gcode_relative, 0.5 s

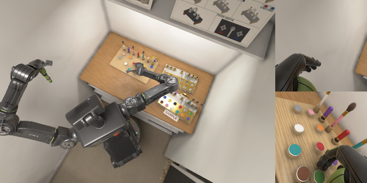R 391 -453 29, 1 0 -100, 92 -40 1, 41, tips 15 19 124, 24 75 125, 6 75 125, -10 40 66, -21 39 60. L 401 128 535, 0 0 -100, -100 0 0, 96, tips 15 12 123, 21 -106 124, 4 -106 125, -13 -107 122, -28 -104 102. Base. Camera -180 -152 1304, 28 -15 -95, -48 -88 0

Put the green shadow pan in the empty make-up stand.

T1 G91 G1 X0.0 Y0.0 Z0.0 A0.0 B0.0 C0.0 S18.5
T1 M100 (thumb) 0.0 8.8 -0.1
T1 M100 (index) 0.1 -10.1 0.1
T1 M100 (middle) 0.0 -9.6 0.1
